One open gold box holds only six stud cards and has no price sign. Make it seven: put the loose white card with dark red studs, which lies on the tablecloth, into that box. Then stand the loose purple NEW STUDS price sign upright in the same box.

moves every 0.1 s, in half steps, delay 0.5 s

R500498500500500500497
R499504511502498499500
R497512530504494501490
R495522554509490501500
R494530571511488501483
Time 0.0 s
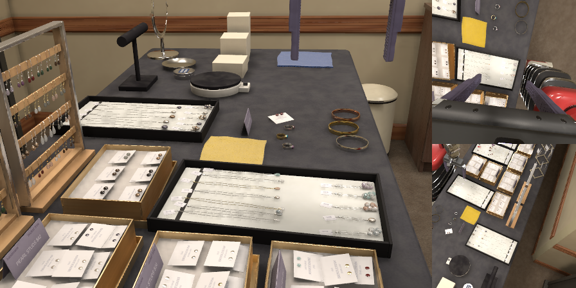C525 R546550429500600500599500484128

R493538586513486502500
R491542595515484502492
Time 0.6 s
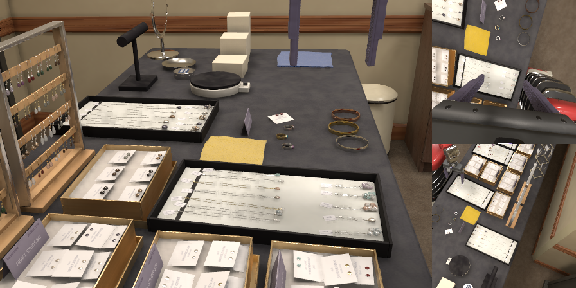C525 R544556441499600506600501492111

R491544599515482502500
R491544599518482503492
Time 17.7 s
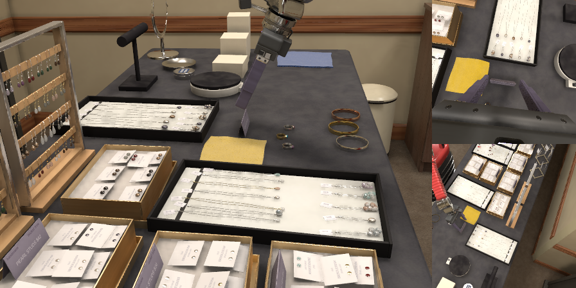C525 R511595508460591507516500599088

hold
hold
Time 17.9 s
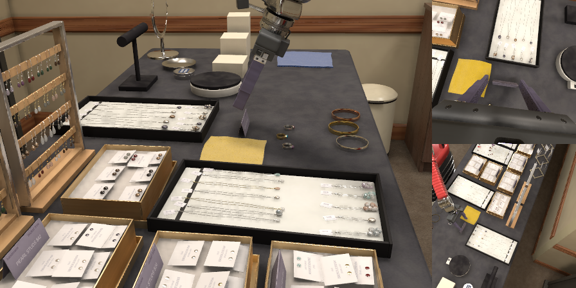C525 R509594506460591507516500599088

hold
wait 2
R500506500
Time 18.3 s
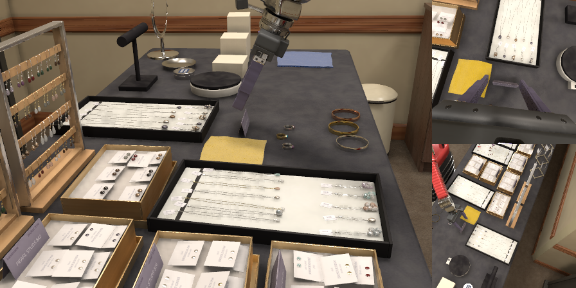C525 R509595506460592507516500599088

R502520499
R502536499500502500500
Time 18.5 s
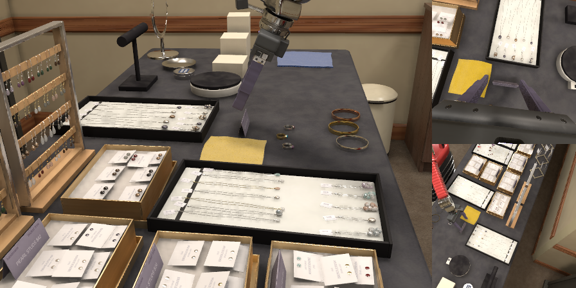C525 R509595506460592507516500599093

R502542499
R499544498500502500500
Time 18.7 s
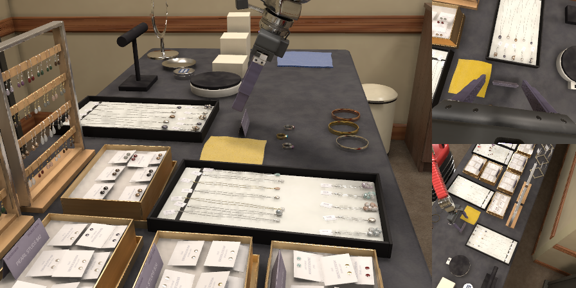C525 R509595506460591507516500599104

R498538499
R496528501
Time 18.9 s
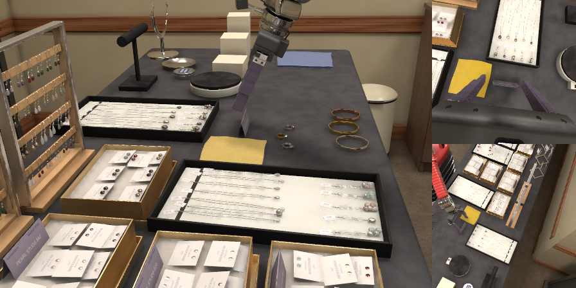C525 R509595506460591507516500599104

R499532496
R498534494
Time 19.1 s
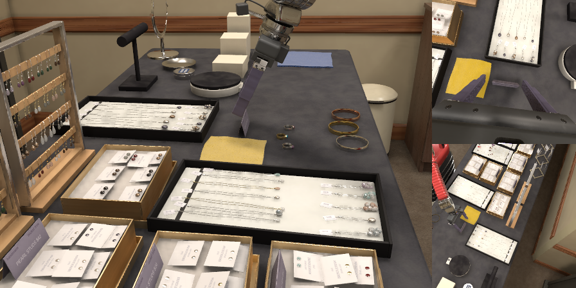C525 R510599506460591507517500599104

hold
hold
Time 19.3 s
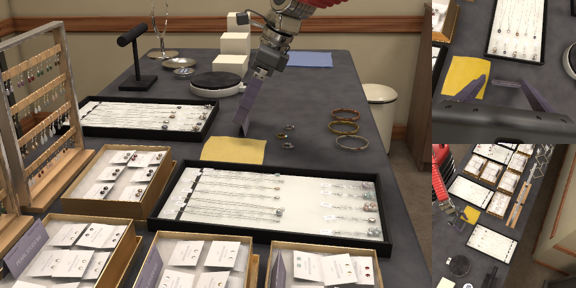C525 R510604506460592507517500598104

hold
hold
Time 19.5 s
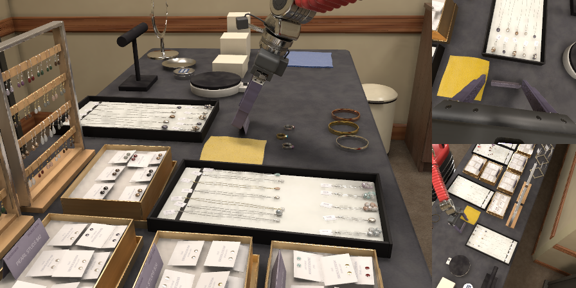C525 R509605507460591509518498598104

R500512485
R500496487487498500503
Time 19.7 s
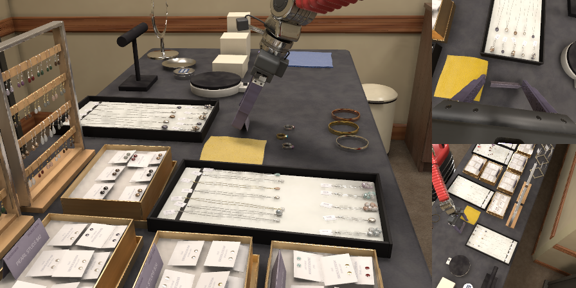C525 R509605508460591511519496598105

R503484497490500501500
R507476508492502502505
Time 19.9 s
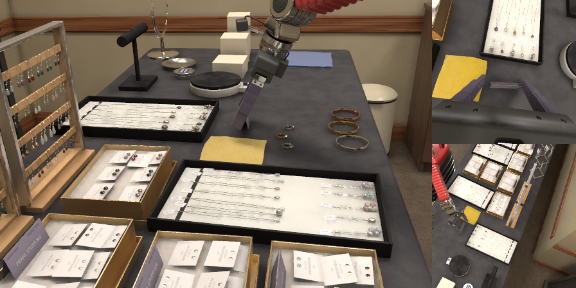C525 R509605508460591512519495598105

R507480510496504501500
R506490506
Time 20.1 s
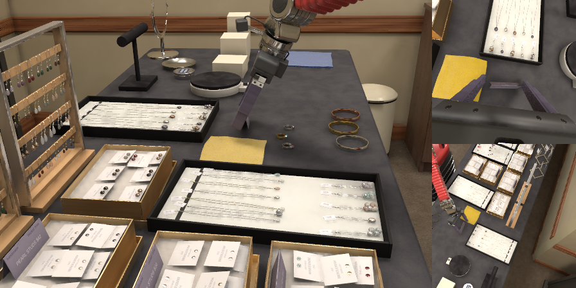C525 R509605508460591513519494598105

R503494503
R503494503500502500500
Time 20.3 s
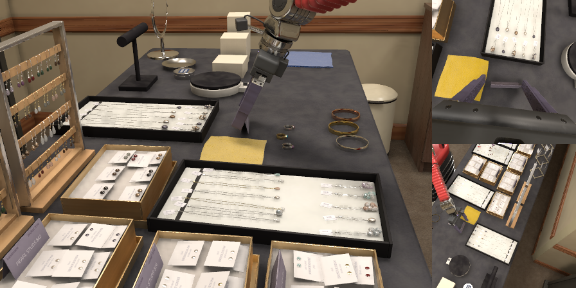C525 R509605507461591510518497598104

hold
hold
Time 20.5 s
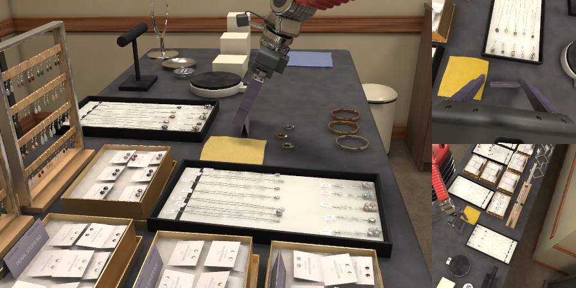C525 R510603508460591509519499598109

hold
R499504498500492500500
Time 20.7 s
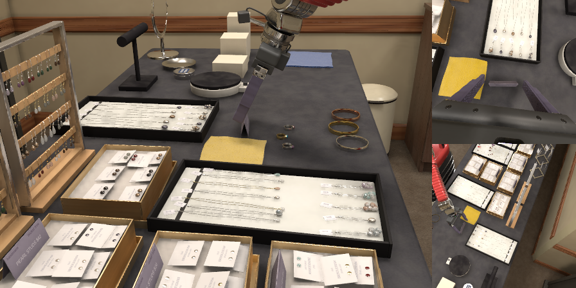C525 R511602509460591509520499598109

R501510498500486500497
R503518497500484500500
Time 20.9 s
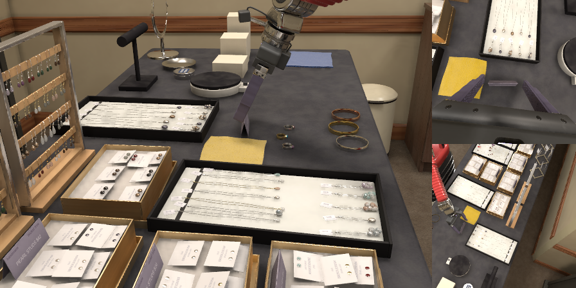C525 R511602509460591509521500598109

R503524497500486500500
R504530499498490501500
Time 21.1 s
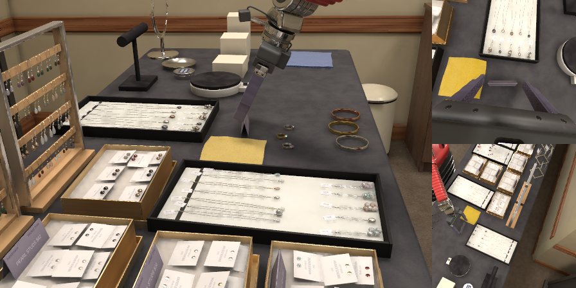C525 R511602509460591509521500598109

R502524499
R500514500
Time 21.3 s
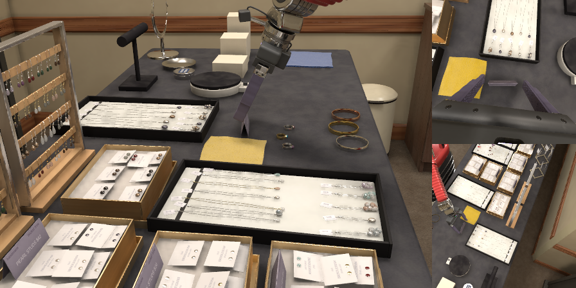C525 R511602509460591508519499598109

R499502498
hold
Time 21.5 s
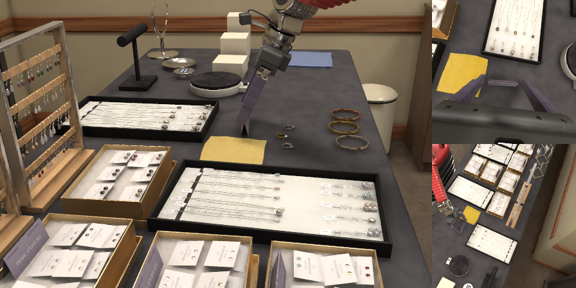C525 R511604509460591506513499599109

R500498500502500499497
hold
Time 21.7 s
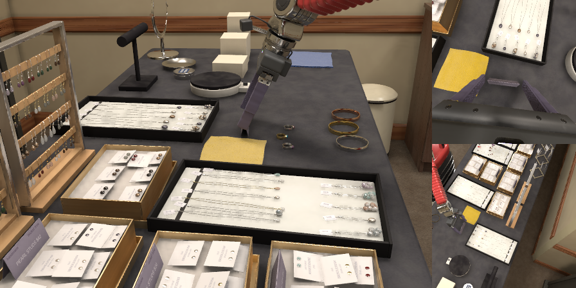C525 R512607509460591504509500600106

R499496498500500500500
hold
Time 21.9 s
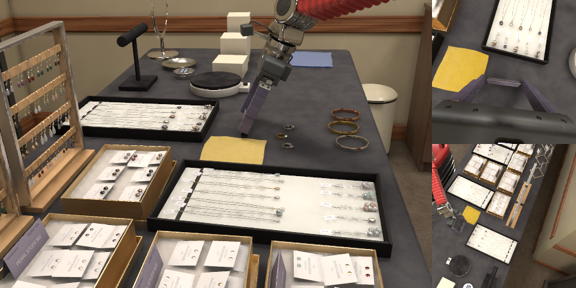C525 R512609509459591503509500600106

R500496500500500500485
hold
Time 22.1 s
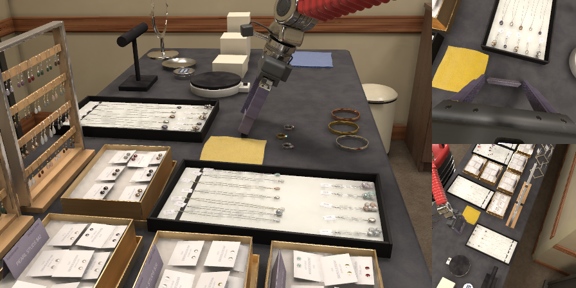C525 R512609509459591503509500600106

R500498500
R500496500
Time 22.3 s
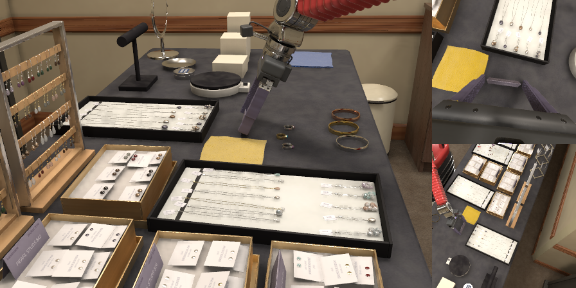C525 R512610509460591504509500600106

R500484500
R499466498
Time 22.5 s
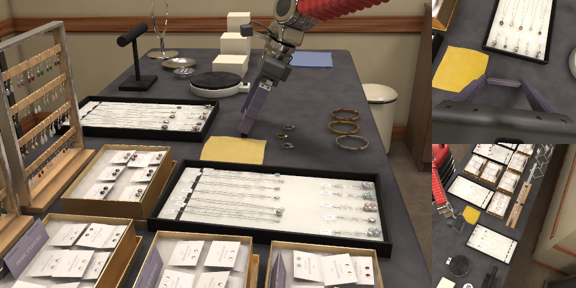C525 R512609509460591504509500600103

R496450495
R494444494
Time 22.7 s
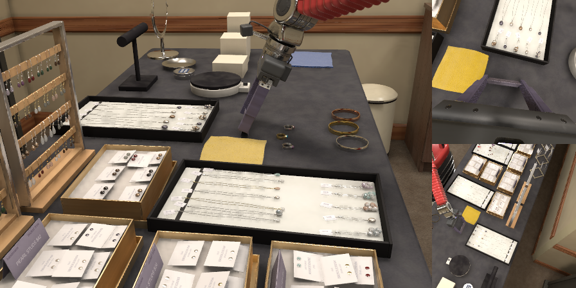C525 R512609509460591504509500600091

R493448492
R493458492
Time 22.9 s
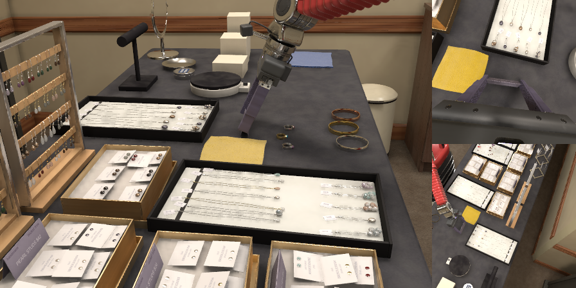C525 R512609509460591504509500600090

R494476494
hold
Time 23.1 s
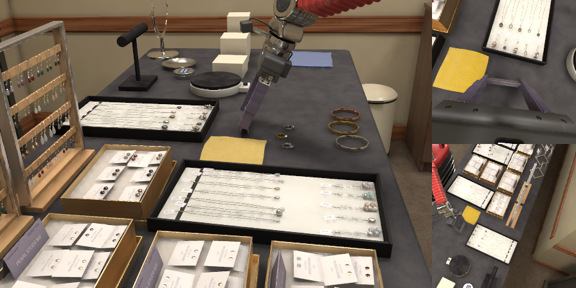C525 R512606509460591504509500600090

R499496498
hold
